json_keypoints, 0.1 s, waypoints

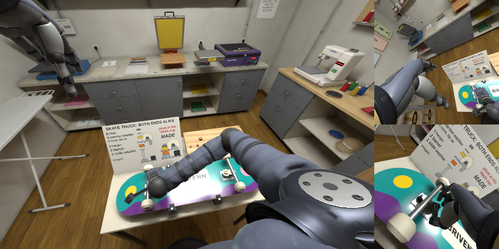R 435 -21 957, 0 0 -100, 100 0 0, 15, tips 18 26 106, 17 68 108, 7 44 74, -10 40 66, -21 39 59. L 469 48 1504, 0 0 -100, -100 0 0, 96, tips 15 12 123, 21 -106 124, 4 -106 125, -13 -107 122, -28 -104 102. Base. Camera 123 -39 1629, 64 -33 -70, -46 -89 0
{"right": {"points": [434.9, -20.0, 1076.6, 417.6, -20.4, 956.6, 452.6, -20.6, 956.7], "thumb": [17.9, 26.0, 106.3], "index": [17.1, 67.9, 107.6], "middle": [6.7, 44.0, 74.0], "ring": [-10.2, 40.4, 65.9], "little": [-21.3, 39.1, 59.4]}, "left": {"points": [468.7, 47.9, 1624.0, 410.6, 47.7, 1504.1, 526.6, 47.8, 1504.0], "thumb": [15.1, 12.0, 123.1], "index": [21.1, -105.6, 124.2], "middle": [4.0, -106.2, 125.3], "ring": [-12.5, -106.9, 121.5], "little": [-28.1, -104.4, 102.2]}, "base": [0.0, 0.0, 0.000]}

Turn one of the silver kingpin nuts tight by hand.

{"right": {"points": [434.1, -22.2, 1076.3, 417.4, -25.1, 956.3, 451.6, -20.3, 956.4], "thumb": [17.7, 26.2, 106.6], "index": [17.1, 68.7, 107.7], "middle": [6.7, 43.6, 73.1], "ring": [-10.3, 40.5, 65.4], "little": [-20.4, 38.3, 58.8]}, "left": {"points": [468.4, 49.2, 1623.7, 410.3, 49.0, 1503.7, 526.3, 49.2, 1503.6]}, "base": [-0.2, 0.0, -0.001]}
